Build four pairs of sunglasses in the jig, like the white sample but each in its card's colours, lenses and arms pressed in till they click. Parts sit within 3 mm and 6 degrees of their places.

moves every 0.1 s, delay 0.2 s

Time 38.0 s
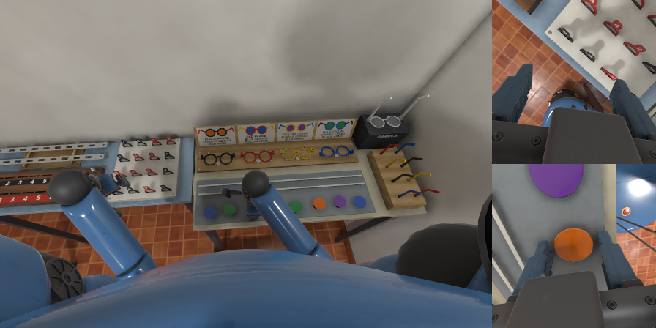C562 R504693313500600500506500400057e552647251 L392659318478593531582500558094e445647245

hold
hold
hold
hold
R500498500
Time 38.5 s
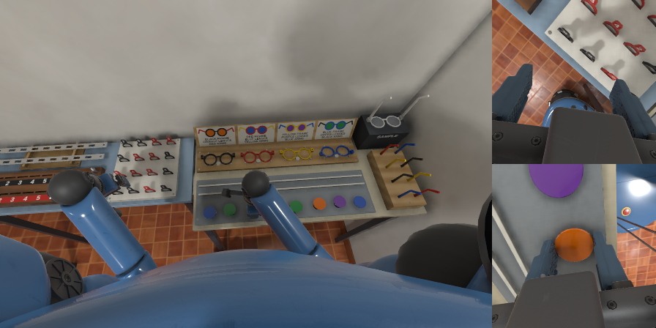C562 R504693313500600500506500400045e552647251 L392659318478593531582500558094e445647245

R499488501500500500495
R497479504
R491481512
R483487521
R475493530
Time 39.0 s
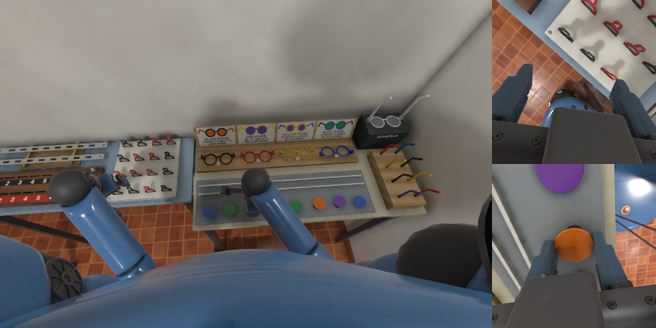C562 R503687315500600500506500400045e550647254 L392659318478593531582500558094e444647245

R469498537
R467500540
R467500540
R467499540
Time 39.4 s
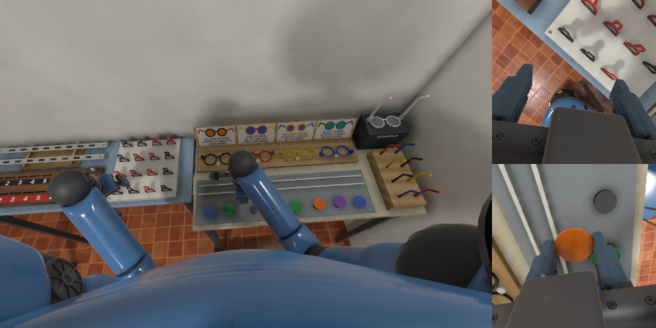C562 R493685327501600500506500400045e541646266 L392659318478593531582500558094e445647245

R467499540
R467499540
R468500540
R469500538
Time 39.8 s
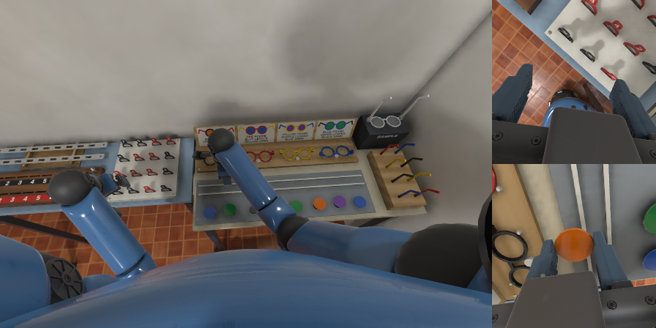C562 R479685345501600499506499400045e527639283 L392659318478593531582500558094e445647245

R471500535
R479502526
R487505516
R494504507
